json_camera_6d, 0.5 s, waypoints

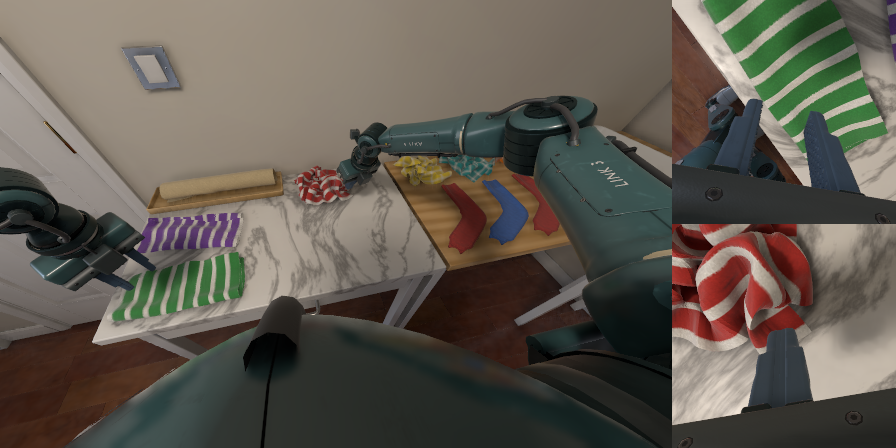R 42 -125 712, -22 33 92, 86 -37 34, 0. L -380 96 426, -2 59 81, 50 -69 52, 34. Base. Head -11 49. Camera 1352, 0 -66 -75
{"right": {"position": [0.042, -0.125, 0.712], "rotation": [-0.452, -0.868, 0.207, 0.864, -0.368, 0.344], "gripper": 0.000}, "left": {"position": [-0.380, 0.096, 0.426], "rotation": [-0.864, -0.416, 0.283, 0.503, -0.692, 0.517], "gripper": 0.034}, "base": [0.000, 0.000, 0.000], "head": [-0.200, 0.851]}

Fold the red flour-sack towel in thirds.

{"right": {"position": [0.042, -0.124, 0.718], "rotation": [-0.469, -0.862, 0.192, 0.852, -0.385, 0.353], "gripper": 0.001}, "left": {"position": [-0.371, 0.094, 0.422], "rotation": [-0.835, -0.451, 0.315, 0.550, -0.673, 0.496], "gripper": 0.034}, "base": [0.000, 0.000, 0.000], "head": [-0.200, 0.851]}
